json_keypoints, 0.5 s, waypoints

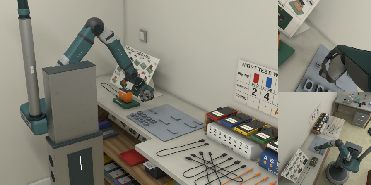R 28 -532 73, 0 -1 -100, -8 -100 1, 0, tips 18 35 106, 19 55 108, 6 44 65. Base. Camera -1641 599 960, 78 -50 -38, -54 -84 0
{"arm": {"points": [28.7, -530.9, 193.1, 29.1, -522.0, 73.0, 27.4, -541.9, 73.2], "thumb": [17.6, 35.4, 106.1], "index": [19.1, 54.7, 107.6], "middle": [6.4, 43.6, 64.5]}, "base": [0.0, 0.0, 0.000]}

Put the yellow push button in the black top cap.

{"arm": {"points": [143.0, -497.9, 229.7, 141.7, -487.8, 109.8, 144.3, -507.6, 109.7], "thumb": [18.4, 38.4, 104.6], "index": [19.7, 51.3, 105.8], "middle": [6.4, 43.6, 64.4]}, "base": [-0.1, 0.0, 0.000]}
